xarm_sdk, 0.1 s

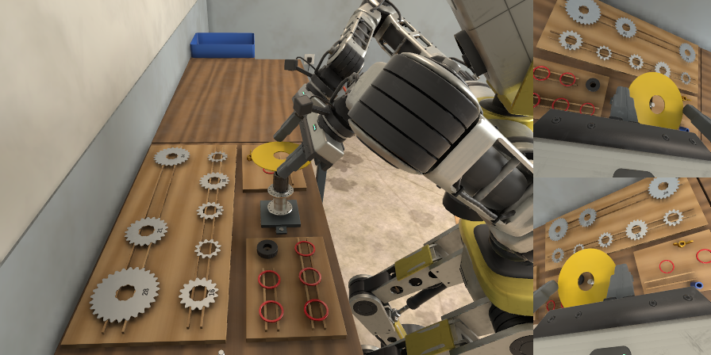R 437 -79 171, 60 23 -77, 22 -97 -12, 0. L 405 65 174, 63 5 -77, 23 -96 13, 0. Base. Camera 338 640 554, 14 -81 -57, -98 -18 1
right.set_servo_cartesian([436.9, -78.7, 171.0, -170.9, -39.0, 6.8])
right.set_gripper_position(0)
left.set_servo_cartesian([405.4, 64.8, 174.2, 170.6, -38.4, 19.3])
left.set_gripper_position(0)
base.move(0.0, 0.0, 0.0)

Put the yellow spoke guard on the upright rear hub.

right.set_servo_cartesian([435.2, -74.9, 171.3, -170.0, -38.9, 6.8])
left.set_servo_cartesian([405.7, 61.5, 174.9, 169.6, -38.3, 19.4])
